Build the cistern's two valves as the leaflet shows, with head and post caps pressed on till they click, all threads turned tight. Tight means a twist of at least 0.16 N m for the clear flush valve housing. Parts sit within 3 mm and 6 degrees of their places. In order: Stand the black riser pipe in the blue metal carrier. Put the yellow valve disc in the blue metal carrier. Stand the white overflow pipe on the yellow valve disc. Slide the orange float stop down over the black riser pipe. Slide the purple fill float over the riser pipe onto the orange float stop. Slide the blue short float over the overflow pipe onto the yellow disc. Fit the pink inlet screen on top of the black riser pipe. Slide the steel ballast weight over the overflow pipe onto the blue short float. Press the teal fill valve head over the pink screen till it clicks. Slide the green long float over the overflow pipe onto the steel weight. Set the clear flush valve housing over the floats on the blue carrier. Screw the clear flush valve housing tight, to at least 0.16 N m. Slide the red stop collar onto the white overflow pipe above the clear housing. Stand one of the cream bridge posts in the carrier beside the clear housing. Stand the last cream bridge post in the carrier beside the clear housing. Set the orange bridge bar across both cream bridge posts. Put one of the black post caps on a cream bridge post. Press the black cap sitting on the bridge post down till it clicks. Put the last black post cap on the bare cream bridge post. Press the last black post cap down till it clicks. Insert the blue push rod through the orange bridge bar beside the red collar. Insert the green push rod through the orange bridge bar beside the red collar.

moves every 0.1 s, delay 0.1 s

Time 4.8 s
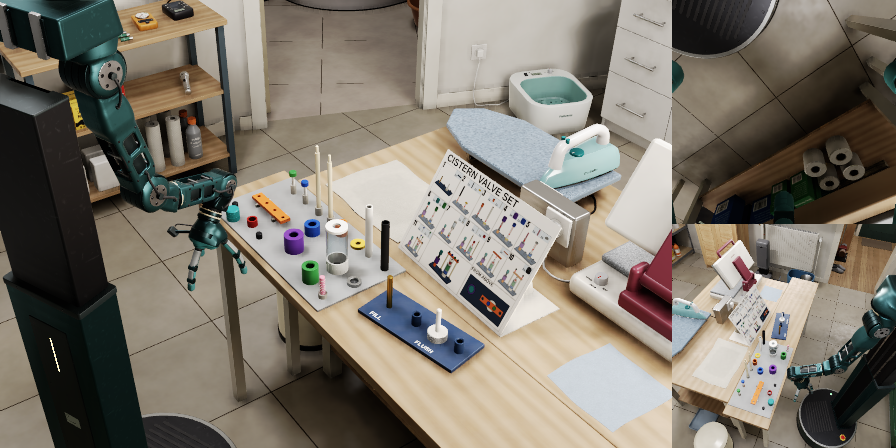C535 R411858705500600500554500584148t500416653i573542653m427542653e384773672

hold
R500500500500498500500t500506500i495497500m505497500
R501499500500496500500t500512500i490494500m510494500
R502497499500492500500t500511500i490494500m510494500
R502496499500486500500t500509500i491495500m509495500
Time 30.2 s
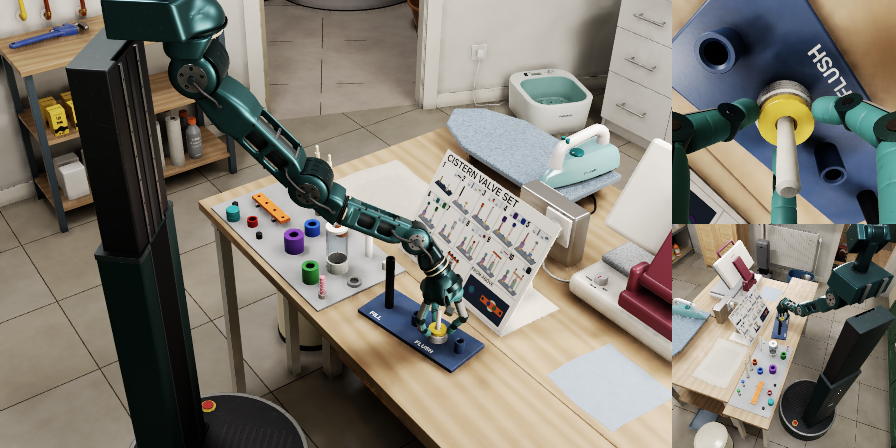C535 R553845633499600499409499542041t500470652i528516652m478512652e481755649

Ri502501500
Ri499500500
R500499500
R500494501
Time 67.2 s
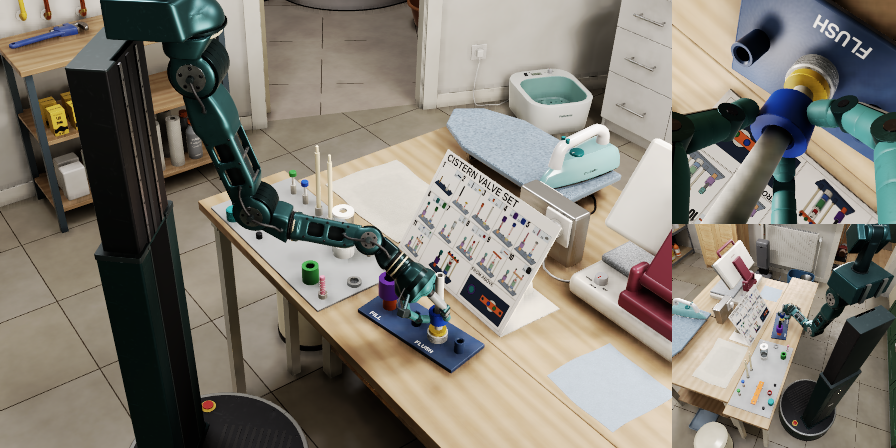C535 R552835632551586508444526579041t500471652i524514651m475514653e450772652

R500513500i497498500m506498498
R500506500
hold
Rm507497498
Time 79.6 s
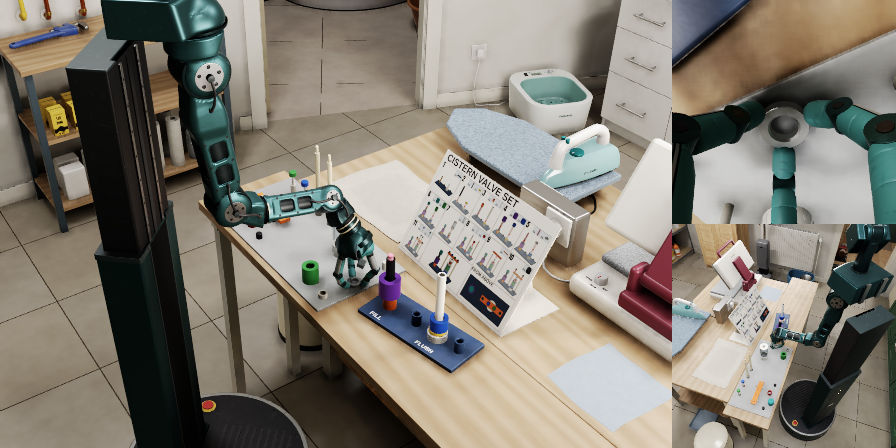C535 R505851685500600500406500535033t500475652i522513652m479512652e433775660

R501487500
R507475499500501500500t500510496
R515465496500503500500
R526459494500505500500
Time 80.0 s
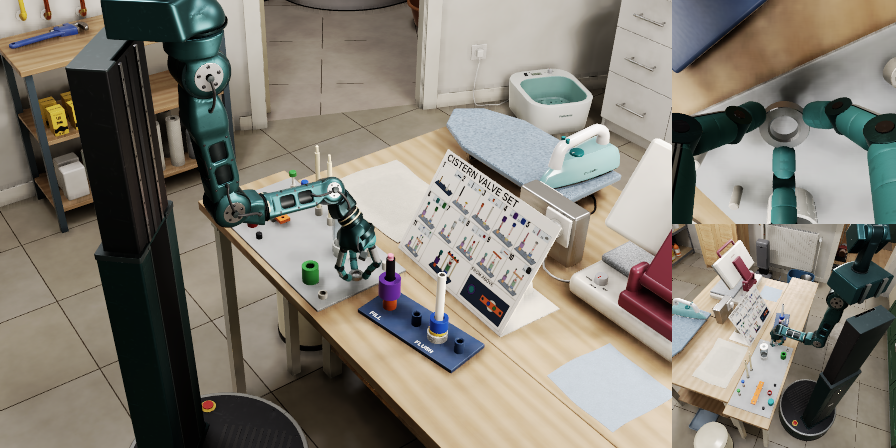C535 R507843684500600500407500536032t500476652i521512652m479512652e433775660

R533456491500506501500
R537454488500507501500
R538455486500508500500
R537457482500508500500
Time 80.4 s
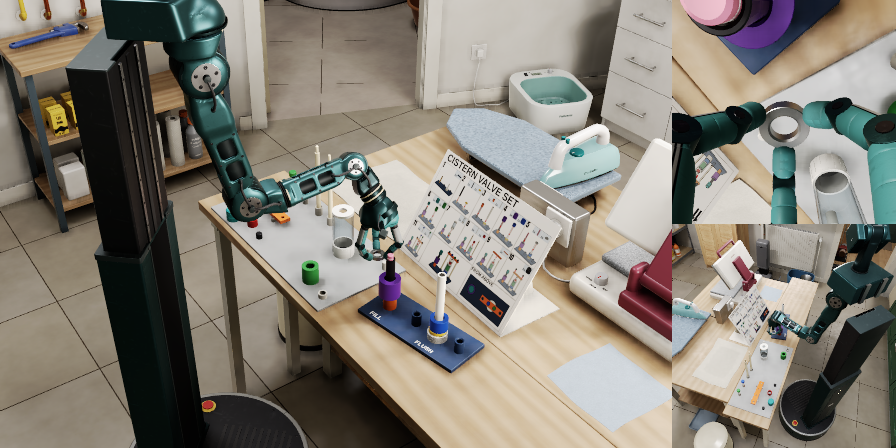C535 R522824680500600501411499545032t500476652i521512652m479512652e443773663

R536459478499509500500
R536461473499510500500
R535464468499510500500
R533470461500511500500
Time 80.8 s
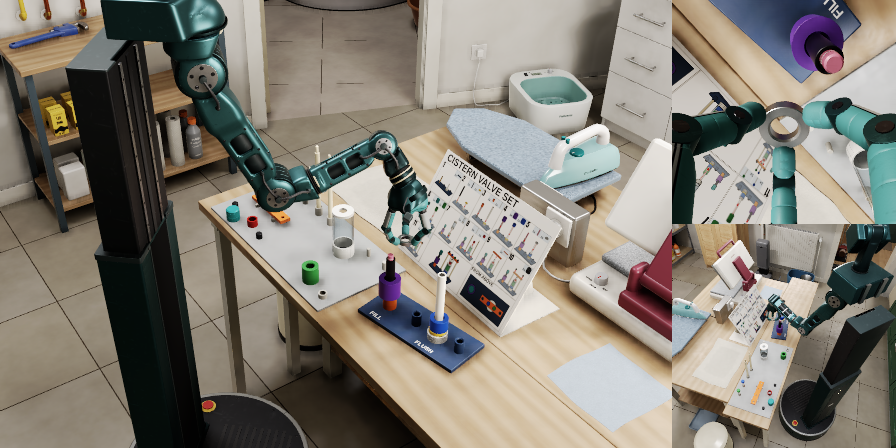C535 R538806669500600501418499557032t500476652i521512652m479512652e460768665

R530477455500512500500
R525485449499512500500
R520493447499511499500
R514500451499509499500
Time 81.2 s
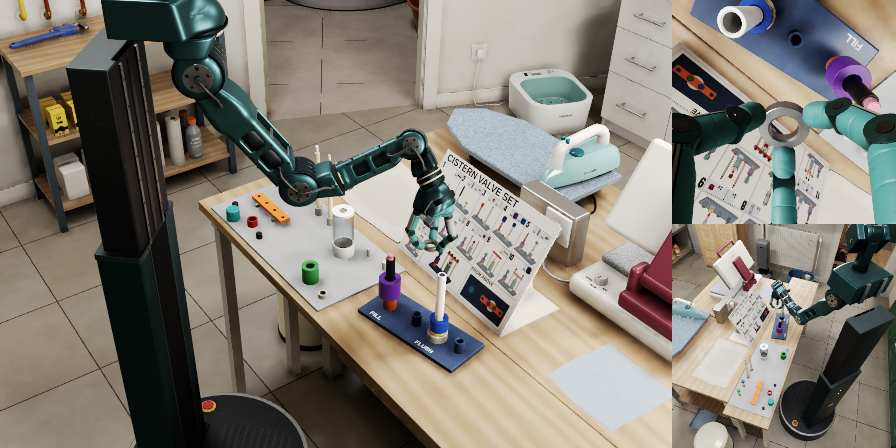C535 R550797648499600500429499570032t500476652i521512652m479512652e474761660

R508504459500508499500
R504506473500505500500
R502507486499503500500
R501504496
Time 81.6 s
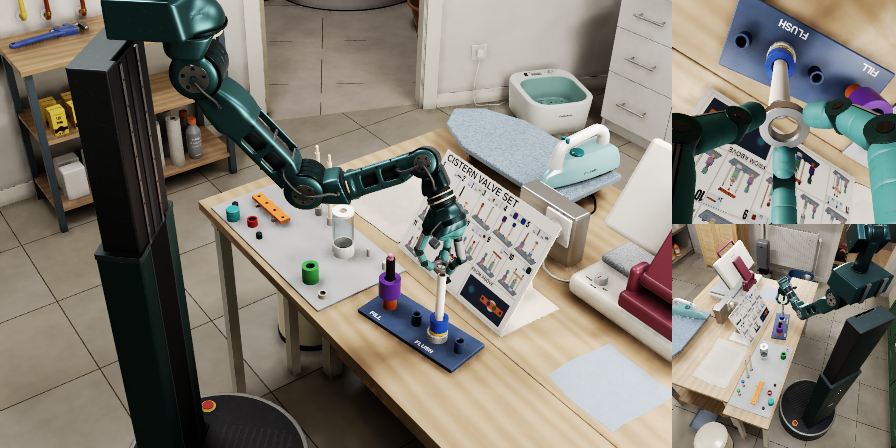C535 R553799633499600501436499577032t500476652i521512652m479512652e478758652

hold
R500500500
hold
R500500500
R501503500
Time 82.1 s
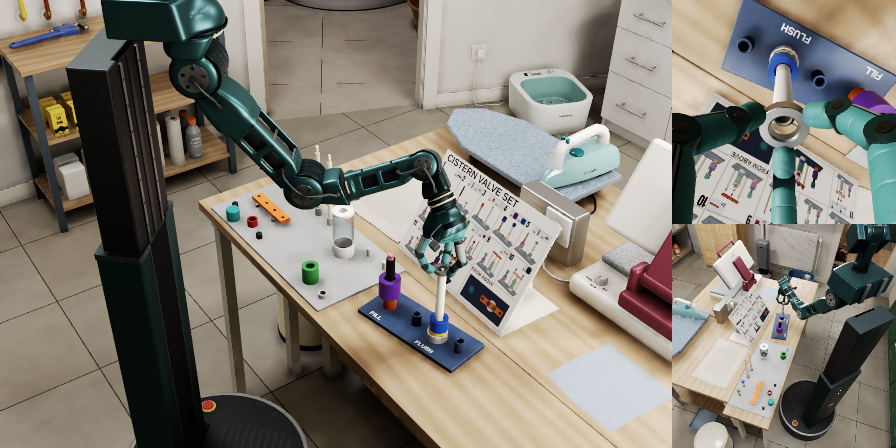C535 R553800632500600500437500578032t500476652i521512652m479512652e478758652

R501506500501500499500
R500509500
R499512500
R500519500
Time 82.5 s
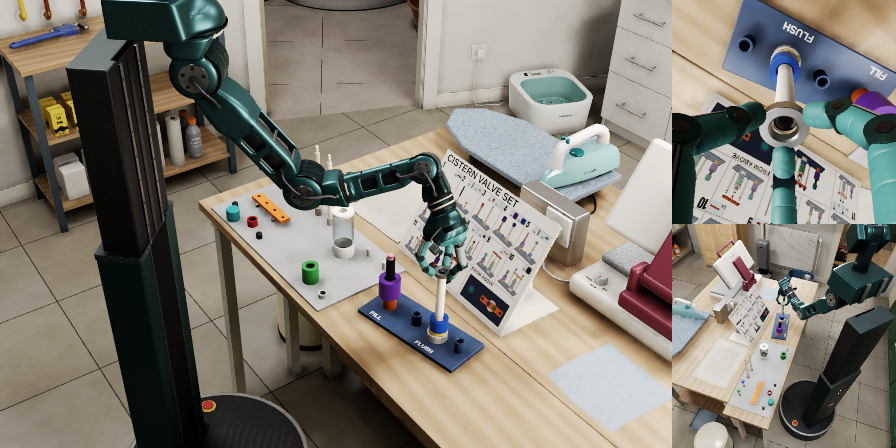C535 R554803632501600501437500578032t500476652i521512652m479512652e477758652

R500528500
R500536500
R500540500
R500537501
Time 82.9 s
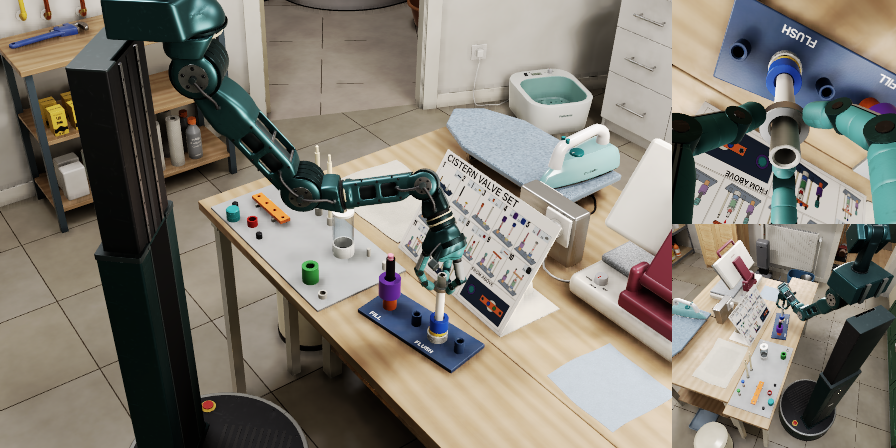C535 R554814632500600501437500578032t500476652i521512652m479512652e476759652

R500530501
R500520500
R499511500
R499504500
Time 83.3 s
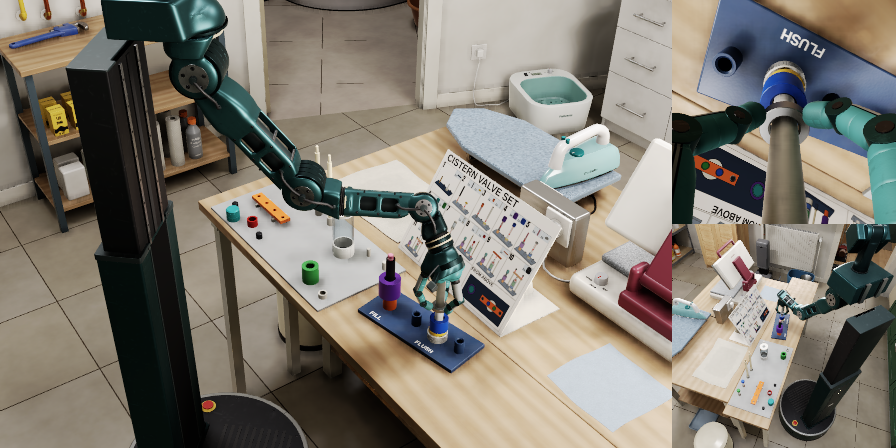C535 R554828632500600501437500578032t500476652i521512652m479512652e477758652

R500501500
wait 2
Rt500507497i491495496m510495495
Rt500503499i497498499m503498499
Rt500499500i501500500m499500500
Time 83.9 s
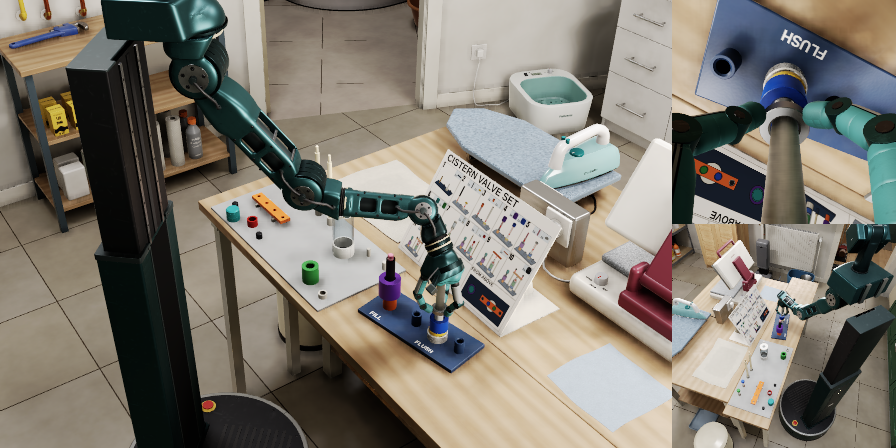C535 R554829632501600501437500578032t500476652i521512652m479512652e477758652

Rt500499500i501501500m499501500
Rt500498500i501501500m499501500
Rt500498500i502501500m498501500
Rt500495500i504502500m495503500
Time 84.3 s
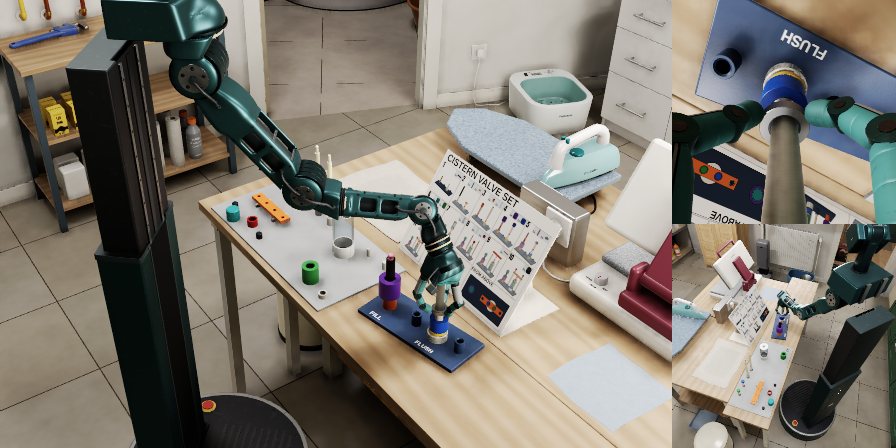C535 R554829632501600501437500578035t500474652i523513652m478513652e477758652

Rt500495500
hold
Ri502501500
R500499500
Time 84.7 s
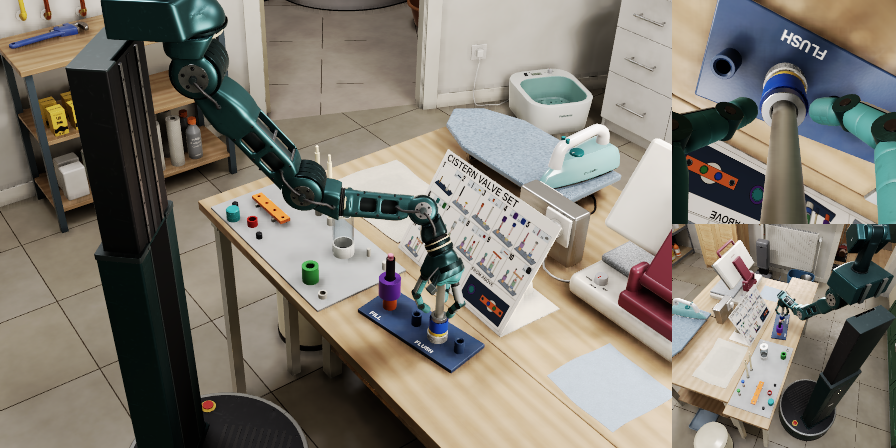C535 R554829632501600501437500578045t500469652i527515652m473516652e477758652

R500493500
R500484500
R500469500
R499456501t500498500i501501500m498501500
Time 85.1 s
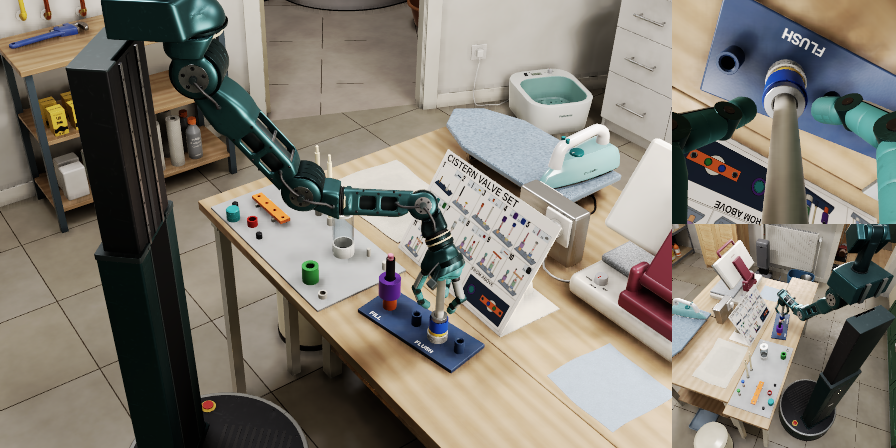C535 R554824632501600501437500578047t500468652i528516652m473516652e477759652

R495446504500498500500
R489444510500495500500
R475462523500490501500
R461483537500485501500
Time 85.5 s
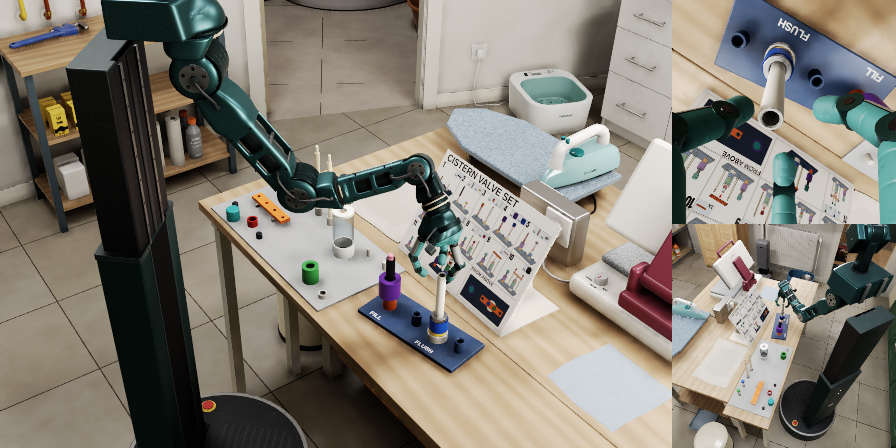C535 R550801636502600500433501574050t500467652i528516652m471517652e474760653

R453498544500482501500
R451504546500481501500
R452507545500481501500
R452509545500481501500
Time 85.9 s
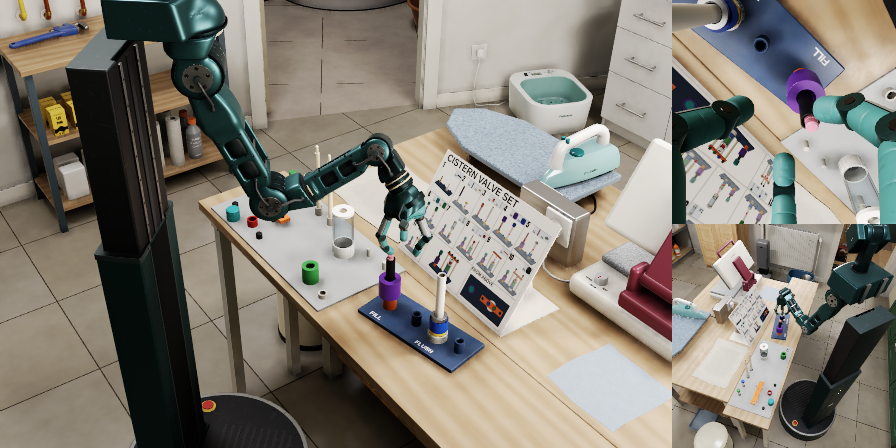C535 R530800655501600500416501554050t500466652i529516652m471517652e457769658

R453510545500481501500
R453511545500482501500
R453511545501482501500
R452512545501481501500
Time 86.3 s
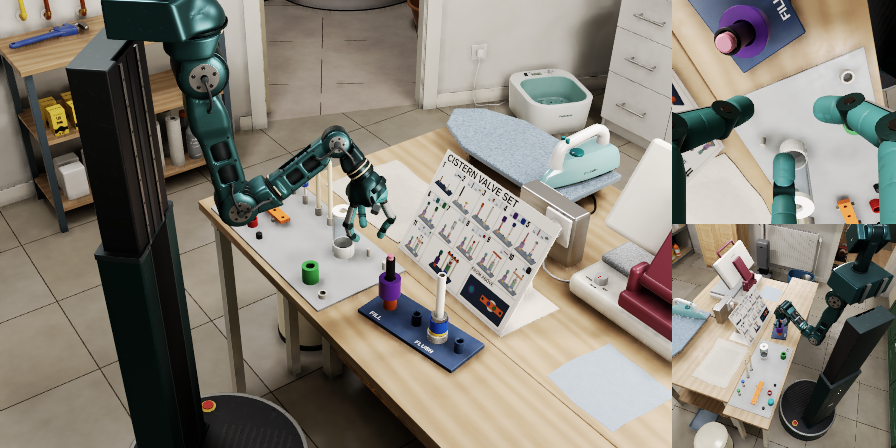C535 R510804674501600499404501529050t500466652i529516652m471517652e438774660

R452513544501481500500
R453514544501482500500
R454515545500482501500
R454515545500481501500
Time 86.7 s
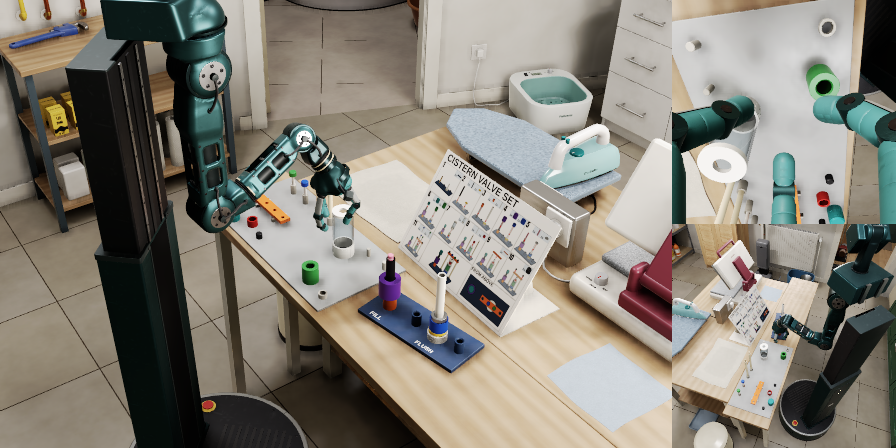C535 R489809694501600500400501501050t500466652i529516652m471517652e424775655

R453516545501481501500
R453517544501482501500
R453518544501482501500
R453518545501482501500
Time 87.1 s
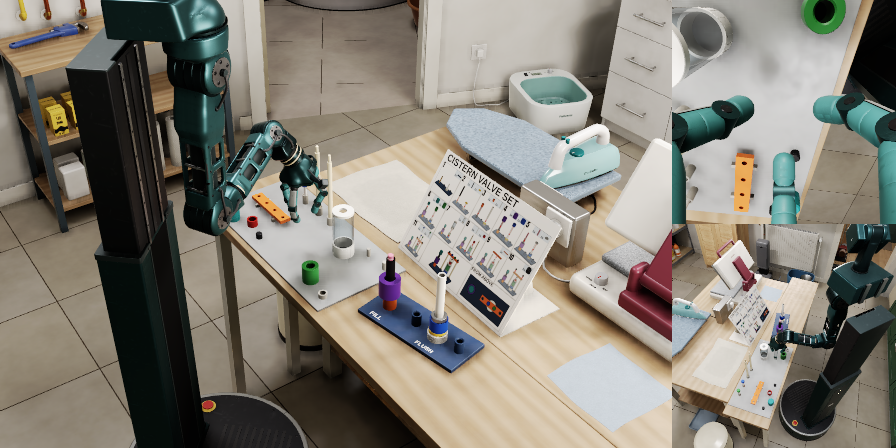C535 R469816713501600499404501474050t500466652i529516652m471517652e423775651

R454519545501482501500
R454520545500482501500
R454520544500482501500
R454520544501482501500
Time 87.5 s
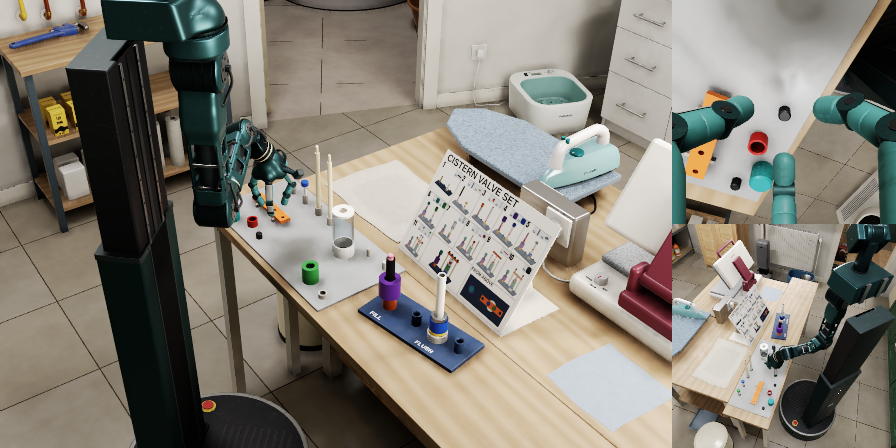C535 R449824732501600499414501449050t500466652i529516652m471517652e426775657

R453521544501482501500
R454522543501482501500
R458521539501484501500
R464518534501486501500
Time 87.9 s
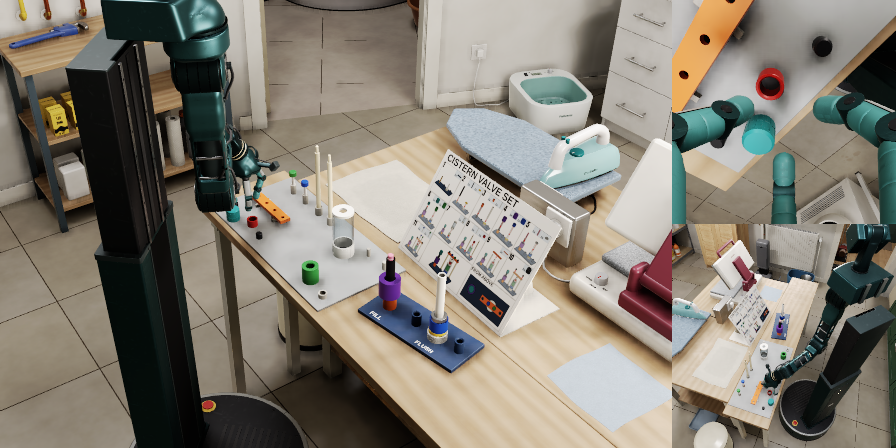C535 R430833750501600499431500428050t500466652i529516652m471517653e425774670

R476515523501490501500
R487512512500495501500
R495507504
hold
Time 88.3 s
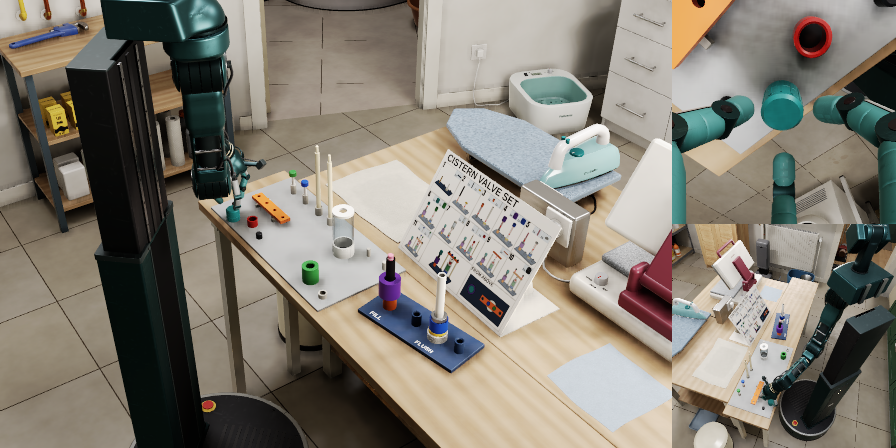C535 R421839759500600499440500420050t500466652i529516652m471517652e422772680

hold
R500505500501500500500t500502500i499499500m502499500
R500510500t500506499i492496498m508495498
R500515500t500502500i499499500m502499500
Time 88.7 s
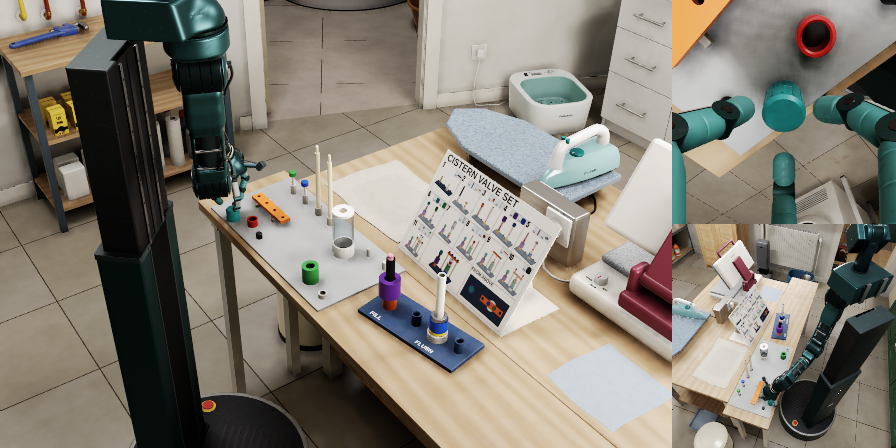C535 R421840759500600500440500420048t500467652i528516652m472516652e422772681

R500518500t500507498i491495497m509495497
R500516500t500501501i500500501m500500501
R500510500t500504501i498499501m503499501
R500505500t500501500i499499500m501499500
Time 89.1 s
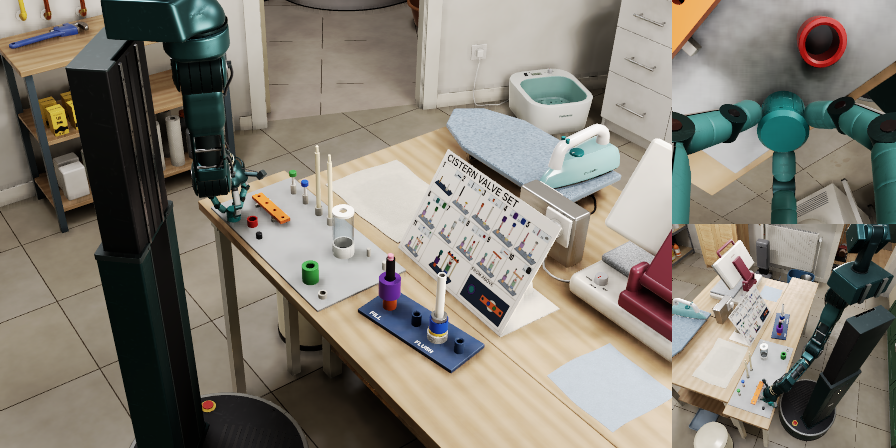C535 R421847759500600500440500420037t500472652i523513651m477513652e422771682

Rt500515494i482489492m519489491
Rt500526487i468482480m532482480
Rt500530483i464479474m536479474
Rt500529484i465480475m535480475
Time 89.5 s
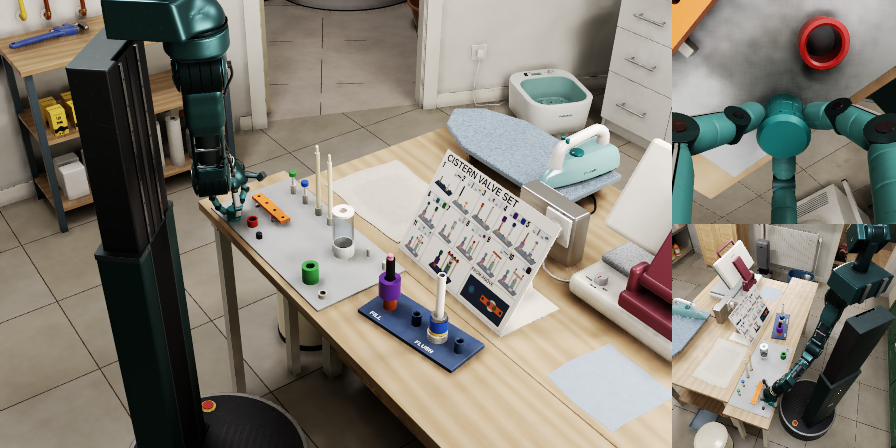C535 R421848759500600500440500420030t500476651i520512651m480512651e422771683

hold
R500498500
R500492500
R501485499
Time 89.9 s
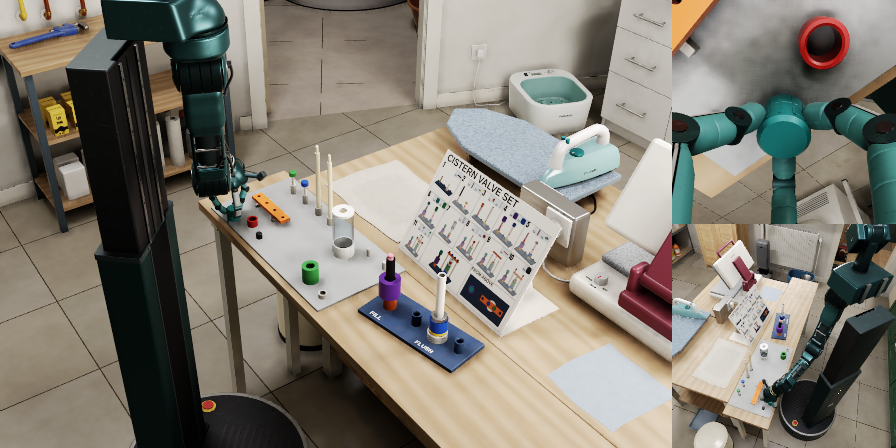C535 R421847759500600500440500420030t500476651i520512651m480512651e422771682

R507472493500503500500
R516463485500507500500
R529464474500512501500
R540470464500517501500
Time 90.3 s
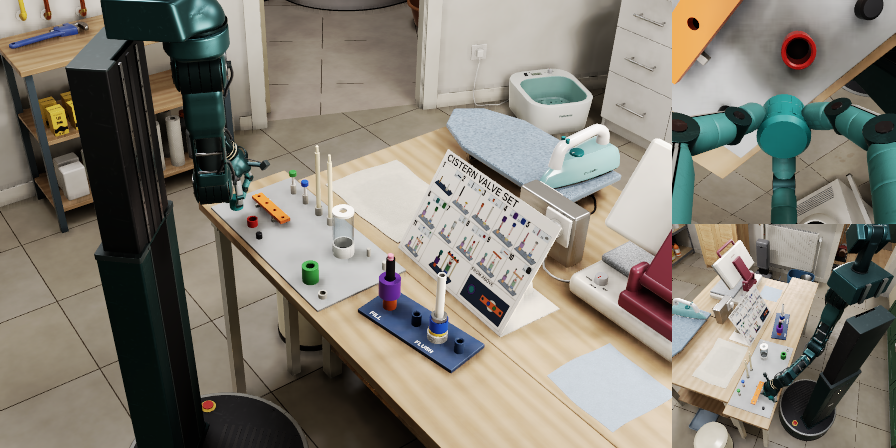C535 R426834755500600501434501425030t500476651i520512651m480512651e423773677

R545474458499519500500
R546477457499520499500
R546479457499520499500
R547480457499520500500
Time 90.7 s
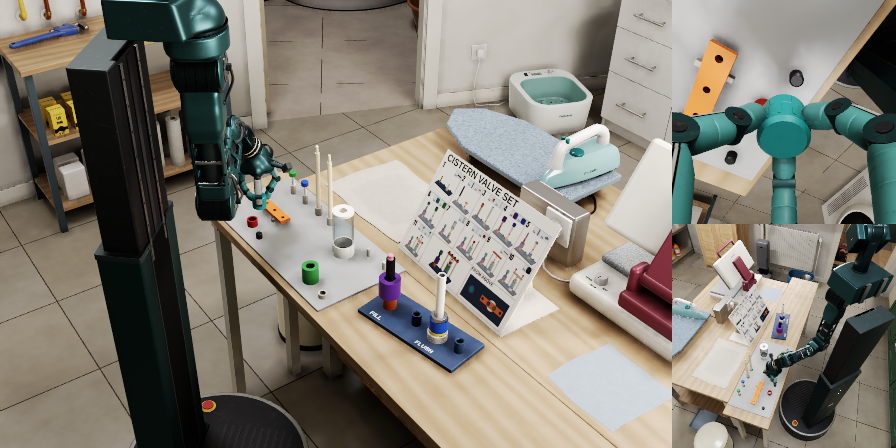C535 R445823737500600501416500446030t500476651i520512651m480512651e426775663

R547480457499520500500
R547481457499520499500
R548483456499521499500
R548485456499521499500
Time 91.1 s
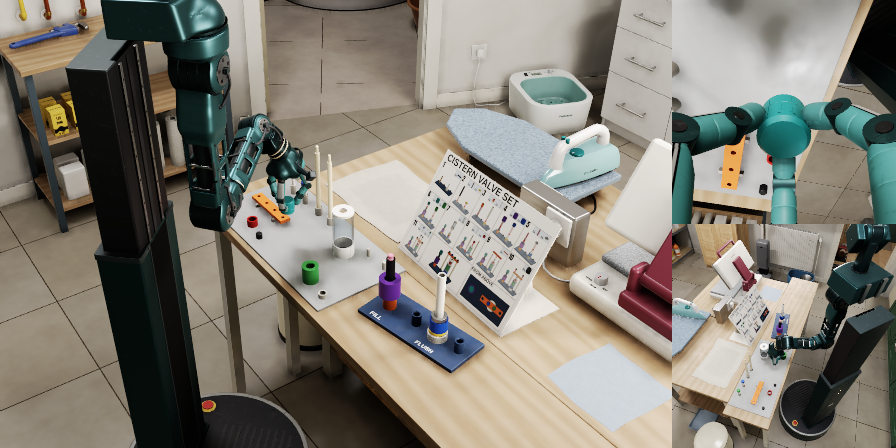C535 R465814718499600501404500473030t500476651i520512651m480512651e425775654

R548485456499521499500
R548486456499521499500
R549488456499521500500
R550489455499521500500
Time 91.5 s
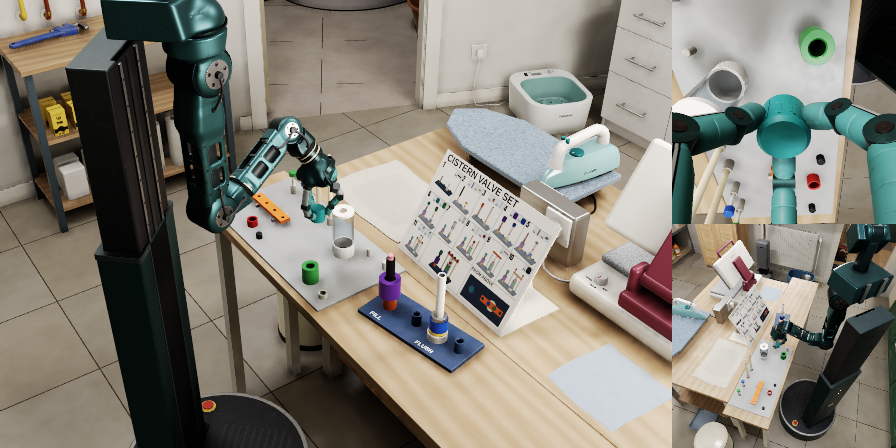C535 R485808699499600501400499505030t500476651i520512651m480512651e424775655

R550490455498521499500
R549492455498521499500
R549493455499521499500
R549494455499521499500
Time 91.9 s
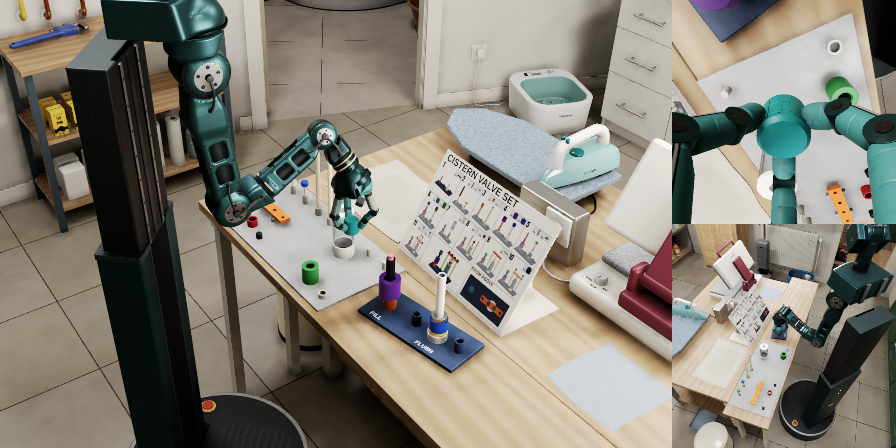C535 R506804679499600501406499535030t500476651i520512651m480512651e434775660

R545495458499519500500
R539497464499516500500
R527501475499511499500
R515504486499507499500
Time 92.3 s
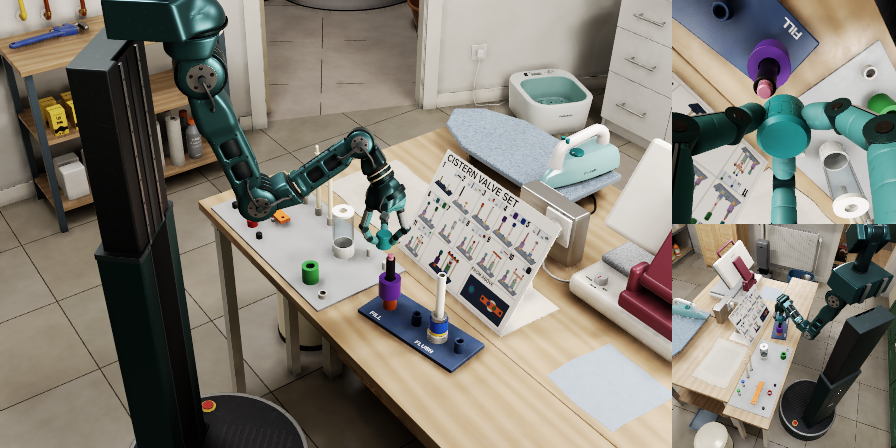C535 R524802663499600501419499558030t500476651i520512651m480512651e449772661

R506503494
hold
hold
R500504501498500499500
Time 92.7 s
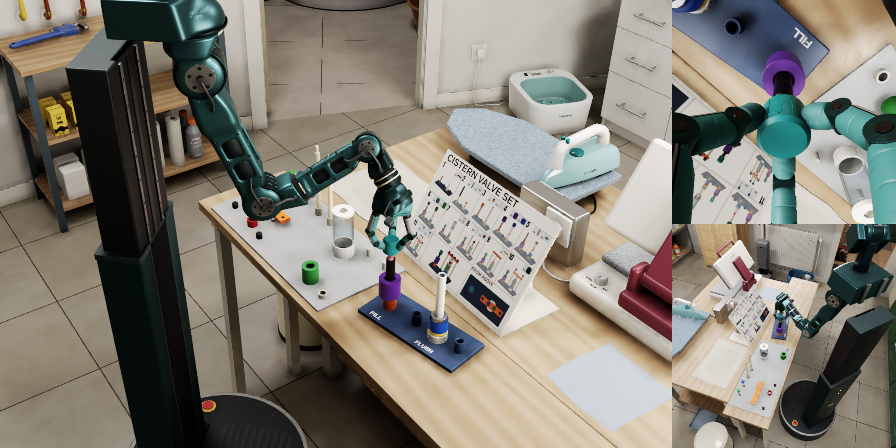C535 R526803660500600500421500561030t500476651i520512651m480512651e452771661

R501507502
R501508502499500500500
R500509501
R500509500
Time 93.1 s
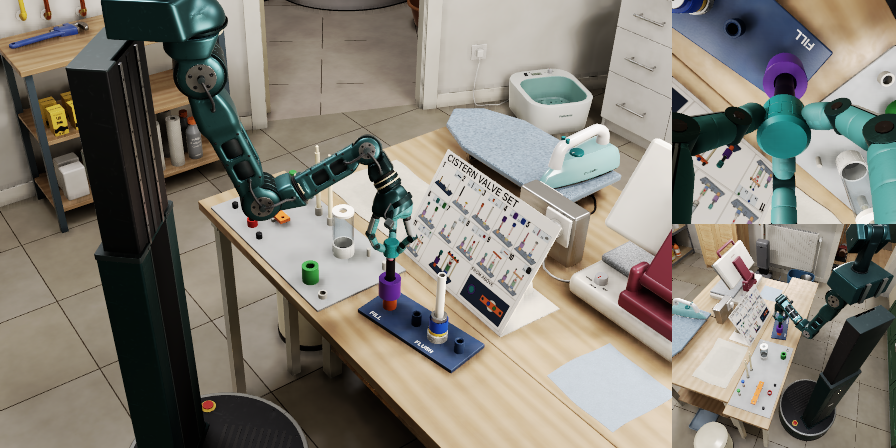C535 R527806661500600498421501562030t500476651i520512651m480512651e452771661

R500509499
R499508499
R500507500
hold
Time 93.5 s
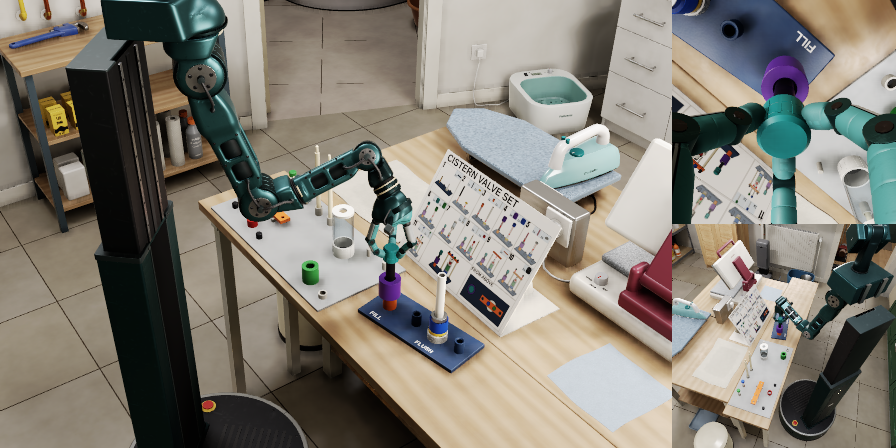C535 R526810661500600498421501561030t500476651i520512651m480512651e450772661

hold
R500506500
R500510500
R499513500
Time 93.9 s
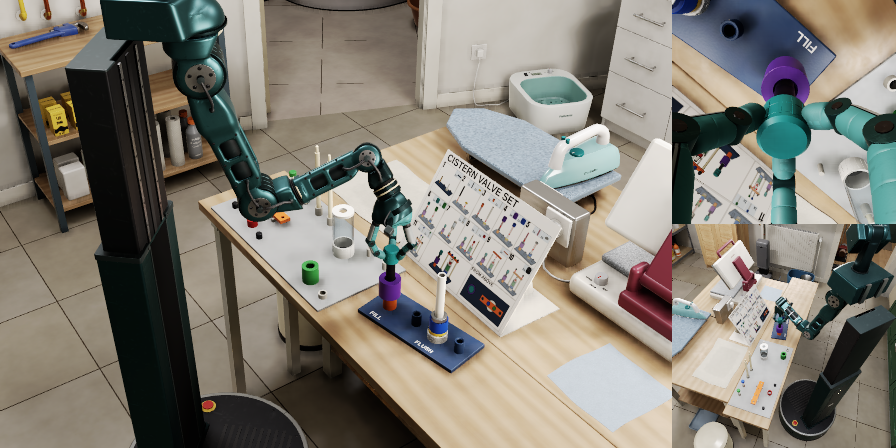C535 R527811661501600498421502562030t500476651i520512651m480512651e450772661

R499515500
R499518500
R500520500
R500517501
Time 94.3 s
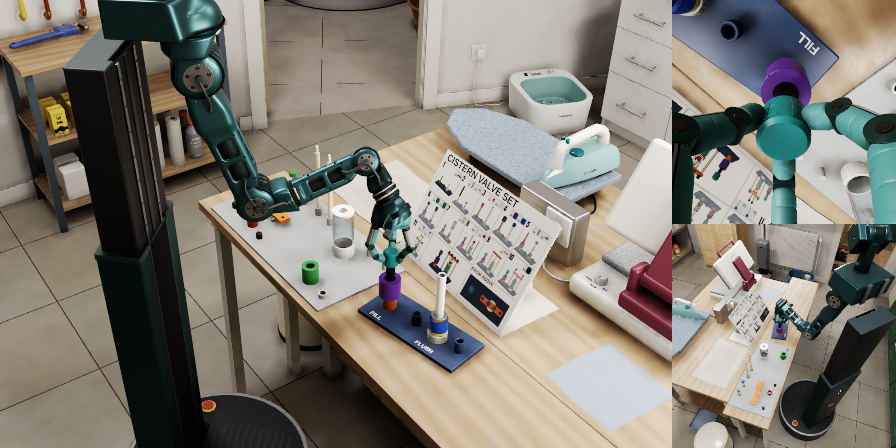C535 R527813661502600498421503561030t500477651i520512650m480511650e449772661

hold
hold
R500512500
R499508500
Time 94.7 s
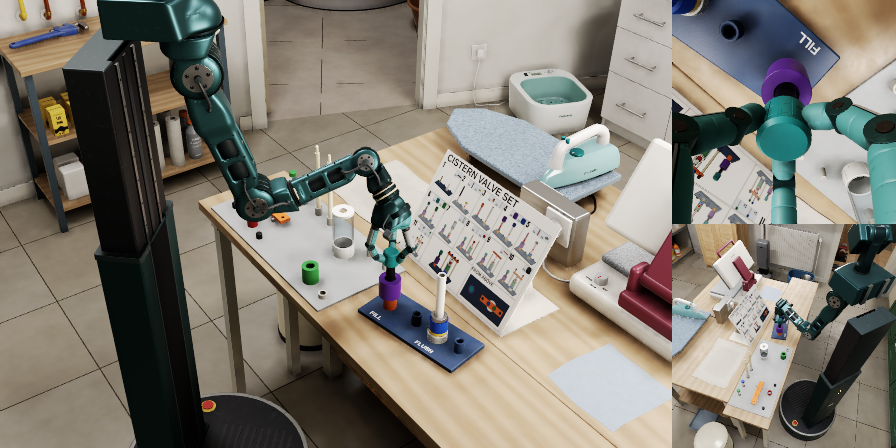C535 R527813661502600498421503562030t500477651i520512650m480511650e449772661

R500504501
R500501501t500522490i473484484m527484484
R499501500t500508497i490494496m510494496
Rt500499500i499500500m501500500
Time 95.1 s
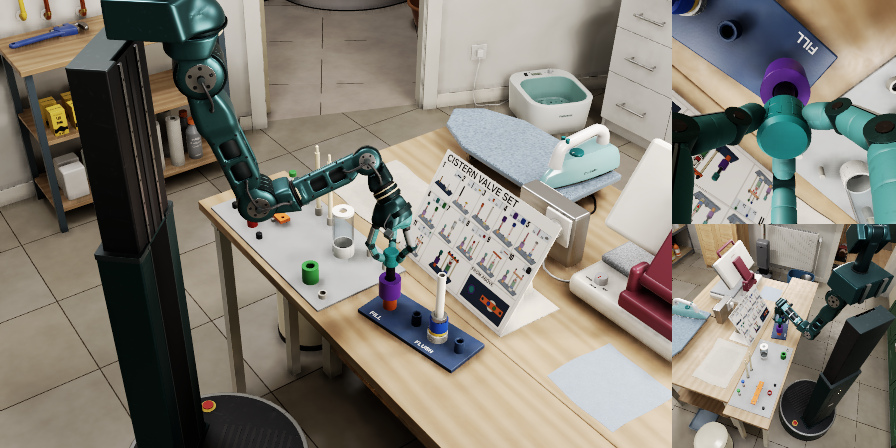C535 R527813661501600498421502562030t500476651i520512651m480512651e450772661

Ri501500500m499500500
Rt500499499i501500499m499501499
Rt500498499i501501499m499501499
Rt500498500
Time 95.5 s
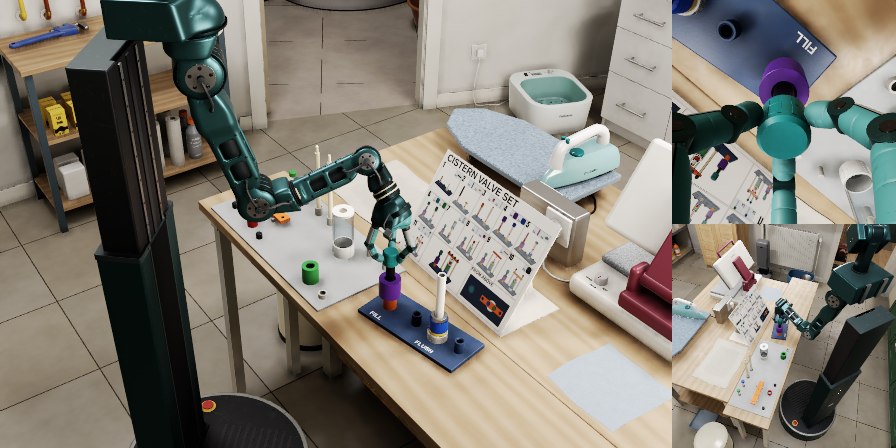C535 R526813661500600498421501562035t500474651i522513651m478513651e449772661

hold
R500498500
R500493500i501501500m498501500
R499486501500499500500t500496501i505503502m495503502
